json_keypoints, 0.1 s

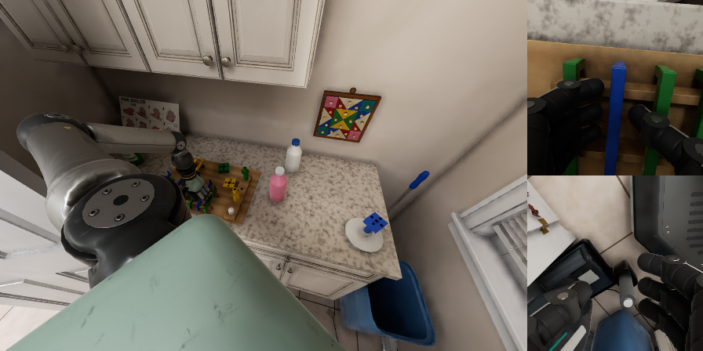R 60 -326 559, -1 0 -100, 0 100 0, 40, tips 0 -30 145, 23 28 146, 0 28 146, -23 28 146. L 230 605 971, -5 -10 -99, -50 86 -6, 21, tips 0 21 145, 23 -18 146, 0 -18 146, -23 -19 147. Base. Head 45 48. Camera 108 58 1665, 47 47 -74, 70 -71 0
{"right": {"points": [61.5, -325.4, 679.0, 60.0, -355.8, 559.1, 59.9, -296.0, 558.9], "thumb": [0.0, -29.9, 144.8], "index": [23.0, 27.6, 146.4], "middle": [0.0, 27.6, 146.4], "ring": [-23.0, 27.6, 146.4]}, "left": {"points": [235.9, 617.3, 1090.6, 219.4, 623.2, 970.1, 240.1, 587.7, 972.6], "thumb": [0.0, 20.6, 145.0], "index": [23.0, -18.3, 146.4], "middle": [0.0, -18.3, 146.4], "ring": [-23.0, -18.7, 146.6]}, "base": [0.0, 0.0, 0.000], "head": [0.780, 0.838]}

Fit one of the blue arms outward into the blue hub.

{"right": {"points": [61.4, -325.7, 679.0, 59.9, -356.1, 559.1, 59.8, -296.0, 558.9], "thumb": [0.0, -29.8, 144.9], "index": [23.0, 27.9, 146.5], "middle": [0.0, 27.9, 146.5], "ring": [-23.0, 27.9, 146.5]}, "left": {"points": [236.3, 616.4, 1082.6, 219.5, 624.0, 962.2, 240.6, 587.7, 964.3], "thumb": [0.0, 21.0, 145.1], "index": [23.0, -18.7, 146.5], "middle": [0.0, -18.7, 146.5], "ring": [-23.0, -18.4, 146.4]}, "head": [0.778, 0.838]}
